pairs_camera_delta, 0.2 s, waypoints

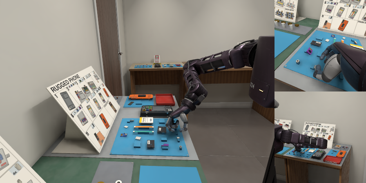R 163 169 662, -3 96 -26, -99 1 13, 8, tips 14 24 91, 15 55 92, 5 36 62, -8 34 55, -18 33 50. Base. Camera 411, -4 -95 -32

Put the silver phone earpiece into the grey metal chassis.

position x=+2 y=+10 z=+0 rotation rx=-0.4 ry=-0.1 rz=+0.1 grip=-1 thumb thumb_x=+0 thumb_y=+0 thumb_z=+0 middle middle_x=+0 middle_y=+0 middle_z=+0 ring ring_x=+0 ring_y=+0 ring_z=+0 little little_x=+0 little_y=+0 little_z=+0 | base forward=+1 left=+0 turn_left=+0.0
